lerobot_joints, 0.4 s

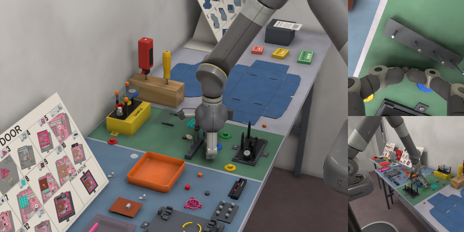R joints 8 35 9 116 -19 34 59, 540 -8 9, 0 0 -100, 49 -87 0, 4, tips 0 -15 158, 30 125 157, 0 12 161, -30 121 160. Torso joints 732. Base. Camera -36 1360 1002, 39 -77 -50, -89 -46 1
{"j1.pos": 8.4, "j2.pos": 35.4, "j3.pos": 8.6, "j4.pos": 116.0, "j5.pos": -18.6, "j6.pos": 33.9, "j7.pos": 59.1, "grip.pos": 2, "thumb_x.pos": 0.0, "thumb_y.pos": -15.3, "thumb_z.pos": 158.3, "index_x.pos": 30.3, "index_y.pos": 124.5, "index_z.pos": 156.9, "middle_x.pos": 0.0, "middle_y.pos": 11.6, "middle_z.pos": 160.8, "ring_x.pos": -30.3, "ring_y.pos": 121.5, "ring_z.pos": 159.9, "t1.pos": 731.5, "forward.pos": 0.0, "left.pos": 0.0, "turn_left.pos": 0.0}

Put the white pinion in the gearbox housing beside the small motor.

{"j1.pos": 8.9, "j2.pos": 33.2, "j3.pos": 9.1, "j4.pos": 116.4, "j5.pos": -18.6, "j6.pos": 35.9, "j7.pos": 57.9, "grip.pos": 0, "thumb_x.pos": 0.0, "thumb_y.pos": -12.5, "thumb_z.pos": 156.2, "index_x.pos": 30.3, "index_y.pos": 116.1, "index_z.pos": 163.7, "middle_x.pos": 0.0, "middle_y.pos": 6.7, "middle_z.pos": 157.2, "ring_x.pos": -30.3, "ring_y.pos": 115.9, "ring_z.pos": 164.4, "t1.pos": 731.6, "forward.pos": -0.1, "left.pos": 0.0, "turn_left.pos": 0.0}
